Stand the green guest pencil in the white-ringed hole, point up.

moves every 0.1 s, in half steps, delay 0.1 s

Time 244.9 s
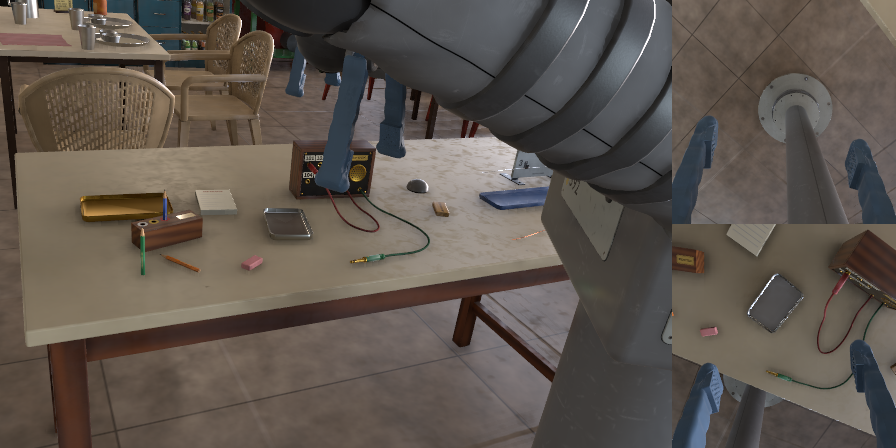C524 R498562538500600500548500588124e503525460 L515551405500600500548500588124e500494323

hold
Re500484496
Re503460487
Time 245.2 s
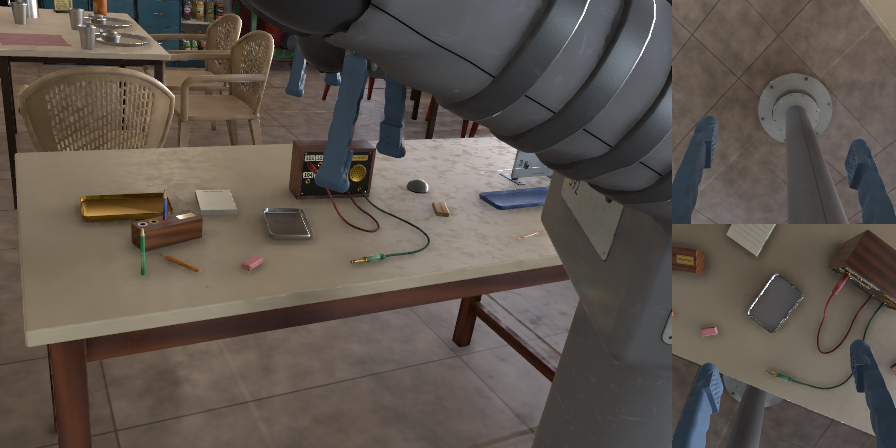C524 R498562538500600500548500588124e503524459 L514551405500600500548500588124e500494323

Re506434481
Re510418479
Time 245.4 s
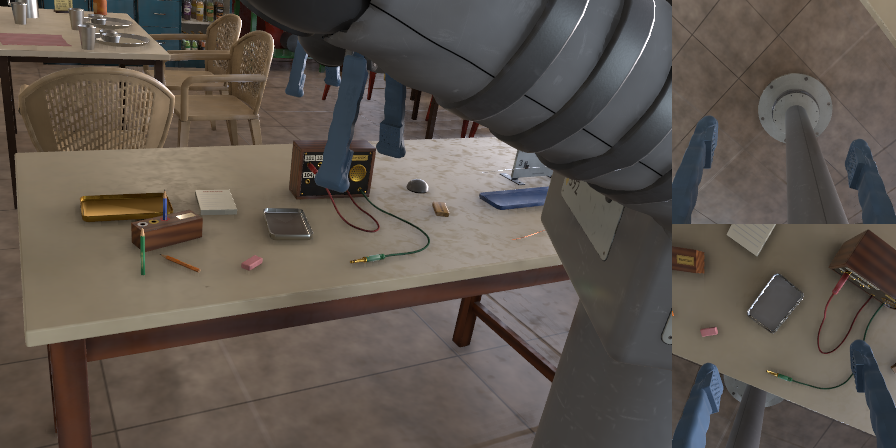C524 R498562538500600500548500588124e503522459 L514551405500600500548500588124e500494323

Re515408481
Re520402483
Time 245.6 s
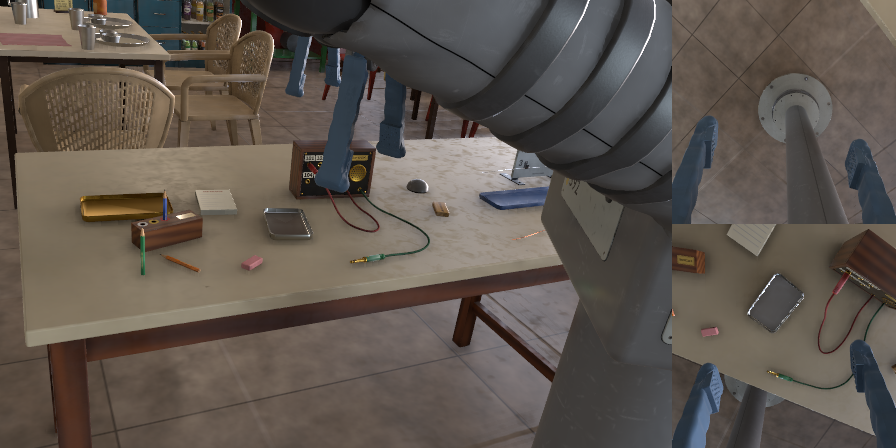C524 R498562538500600500548500588124e504516457 L514551405500600500548500588124e500494323

Re526398489
Re533394494
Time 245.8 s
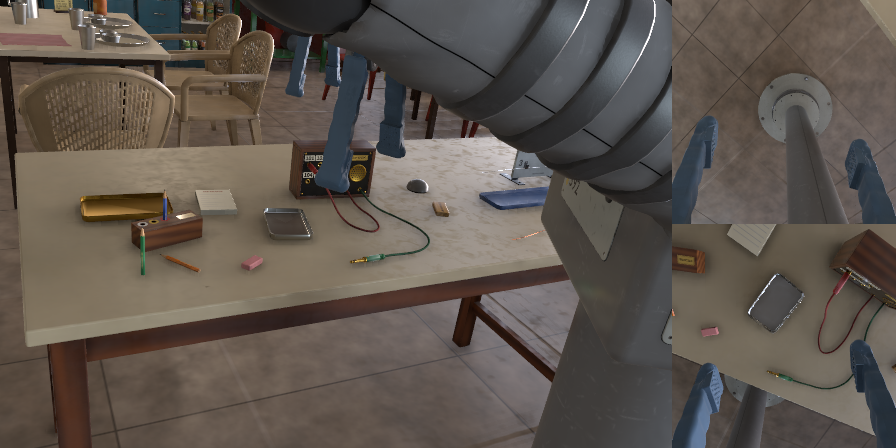C524 R498562538500600500548500588124e505508456 L514551405500600500548500588124e500494323

Re538392500
Re545392508
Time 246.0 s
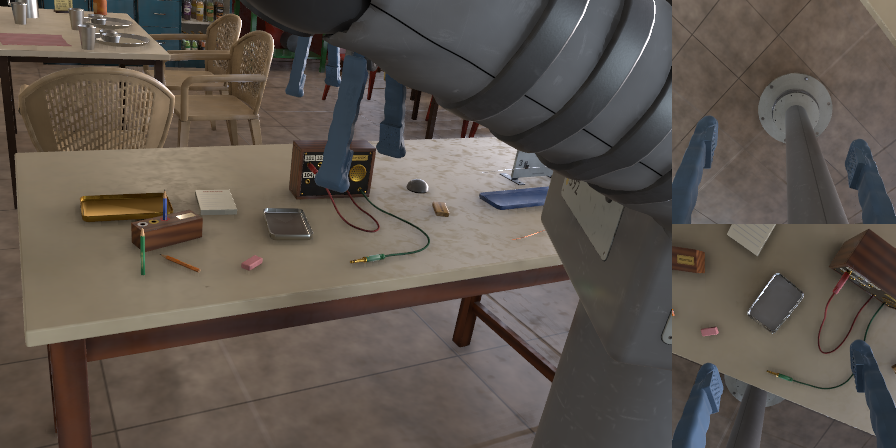C524 R498562538500600500548500588124e508499456 L515551405500600500548500588124e500494323

Re551392516
R499500498502500499460e558398524 L499500498
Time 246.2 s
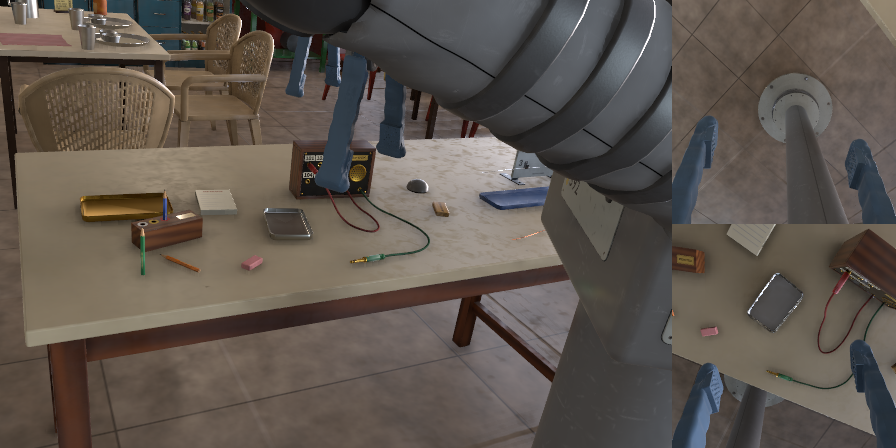C524 R498562538500600500548500588124e511491456 L515551405500600500548500588124e500494323

R487508489501496502460e543426514 L489500488500496500500
R473518474500490504460e522464495 L475500470500490500500
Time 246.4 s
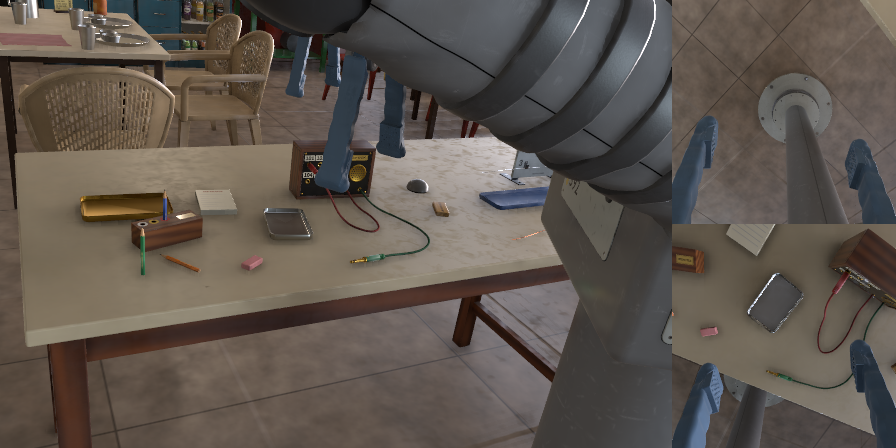C524 R498562538500600500548500588124e518479459 L514551405500600500548500588124e500494322

R450536451500480509500e503496471 L457500448500480500500
R429552433499472512500e493514456 L443500428500470500500
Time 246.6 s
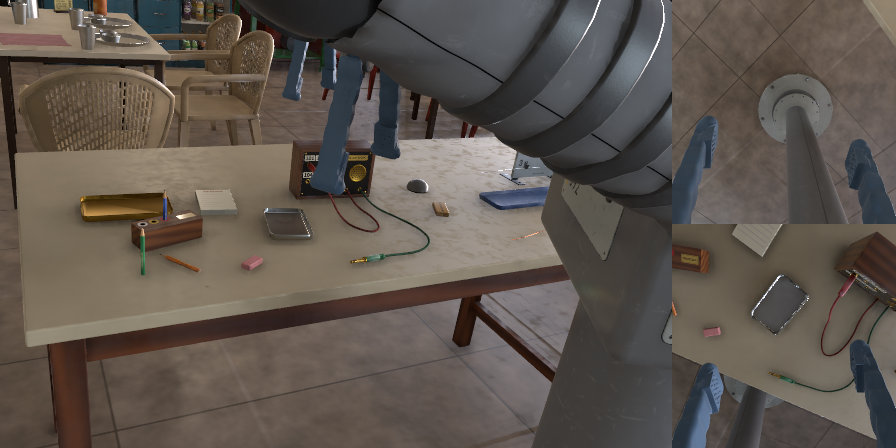C524 R496564536499600500546501589117e518478459 L512551402500600500545500589124e500494321

R419562422501464515460e489520452 L442500427500470500500
R418566419500458518460 L451500435500474500500
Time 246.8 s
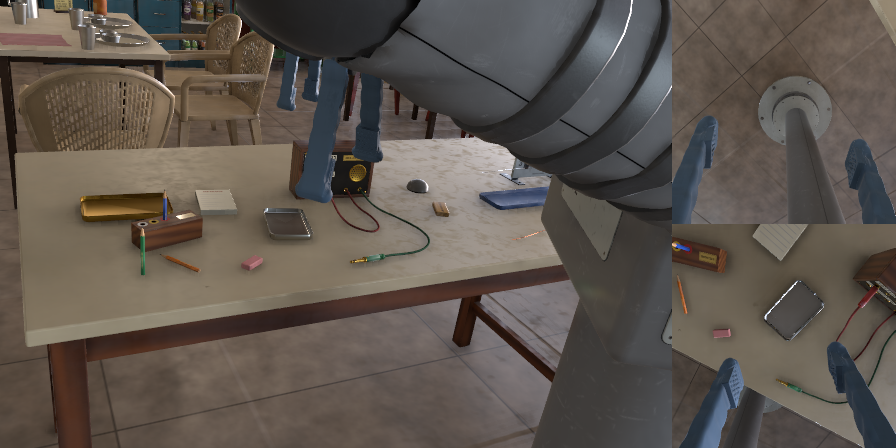C524 R488570529494600500535502594084e517479454 L506551395500600501535499594124e502495312

R421564421498456519460 L466500457
R423560425498454519460
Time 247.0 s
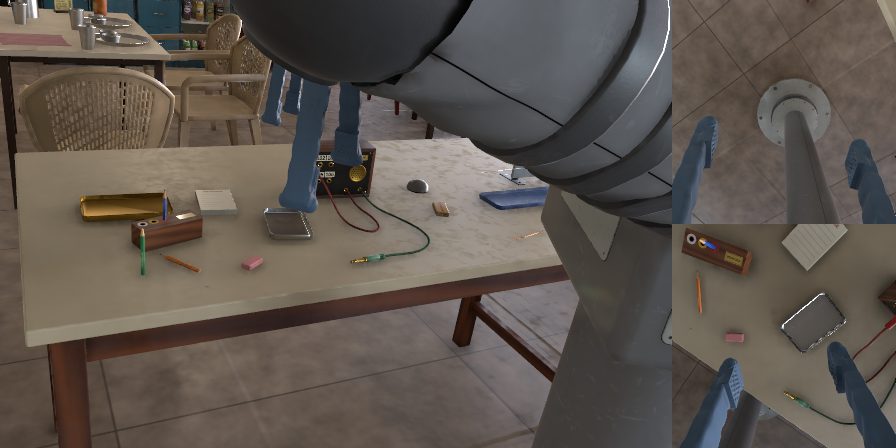C524 R482575522490599498523504597073e517481450 L503551390501600501530499595124e504496307

R427556428499454521464
R428554429499454521500
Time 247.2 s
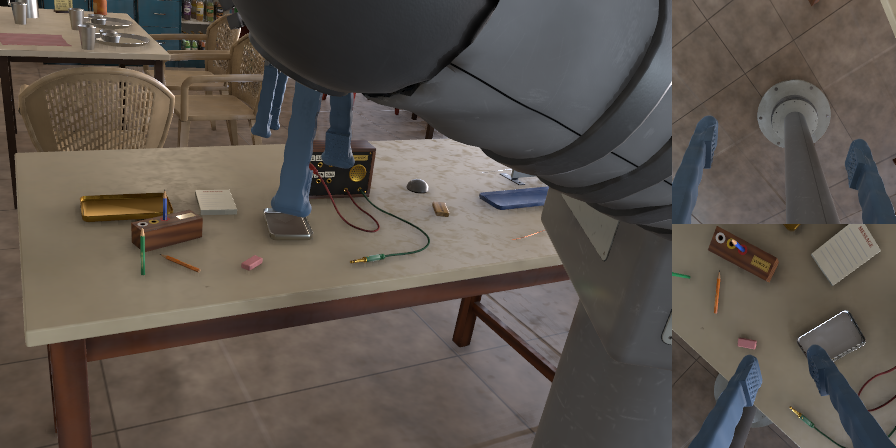C524 R475580516485599496510505599044e516483447 L502551389501600501529499596124e504496306

R430554430499456521500
R431554432499456521500 L500500500
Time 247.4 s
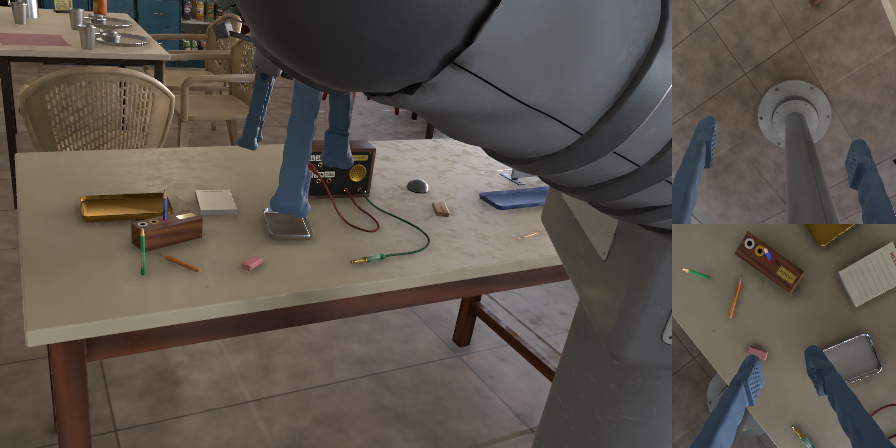C524 R471583512481598495500505600037e515484446 L502551389500600500529499596124e504496306

R430554430498454521500e489522497
R429554428498454521500
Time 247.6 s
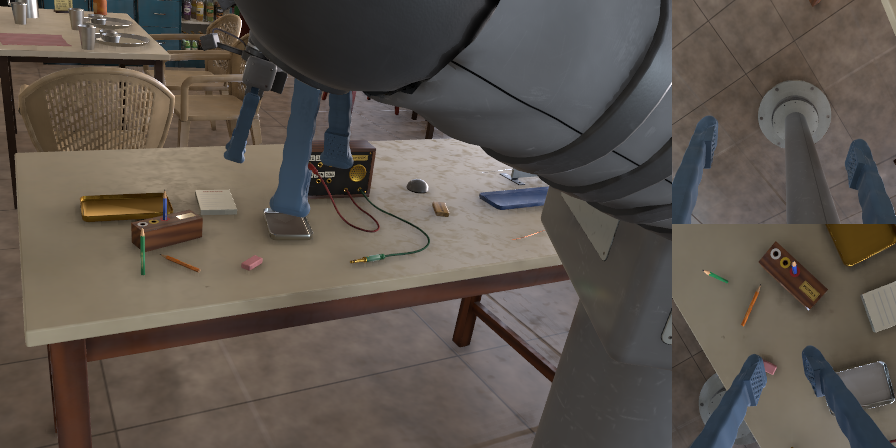C524 R466588506477597492487505599037e515486445 L502551389500600500529500596124e504496306

R426558426498454519500
R422560423499454521500e481548490
